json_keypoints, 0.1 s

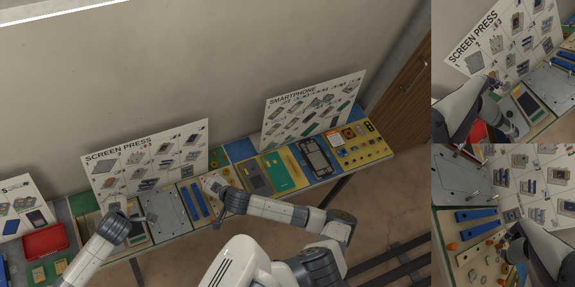R 498 -183 51, 23 -29 -93, 84 54 4, 0, tips 15 35 124, 16 57 125, 7 44 64, -10 41 57, -22 41 52. L 479 149 173, 0 0 -100, -99 17 0, 96, tips 15 12 123, 21 -106 124, 4 -106 125, -13 -107 122, -28 -104 102. Base. Camera -12 158 1404, 44 -27 -86, -40 -91 8
{"right": {"points": [470.3, -147.8, 162.1, 489.8, -188.3, 50.4, 506.9, -177.3, 51.3], "thumb": [14.9, 35.3, 124.0], "index": [16.1, 57.0, 125.4], "middle": [6.7, 44.3, 64.2], "ring": [-9.6, 40.9, 57.1], "little": [-21.6, 40.9, 51.6]}, "left": {"points": [479.3, 149.5, 292.7, 421.9, 159.1, 172.8, 536.2, 139.4, 172.7], "thumb": [15.0, 12.0, 123.1], "index": [21.1, -105.7, 124.2], "middle": [4.0, -106.2, 125.3], "ring": [-12.6, -106.9, 121.5], "little": [-28.2, -104.4, 102.2]}, "base": [0.0, 0.0, 0.000]}

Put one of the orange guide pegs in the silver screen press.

{"right": {"points": [480.2, -103.3, 180.0, 504.8, -141.6, 68.6, 520.1, -128.7, 69.3], "thumb": [15.9, 46.2, 120.6], "index": [17.5, 46.4, 121.7], "middle": [6.7, 45.4, 62.4], "ring": [-10.2, 41.5, 56.5], "little": [-21.3, 40.9, 51.4]}, "left": {"points": [479.7, 150.0, 292.5, 422.3, 159.5, 172.6, 536.6, 139.9, 172.4]}, "base": [0.0, -0.1, 0.000]}
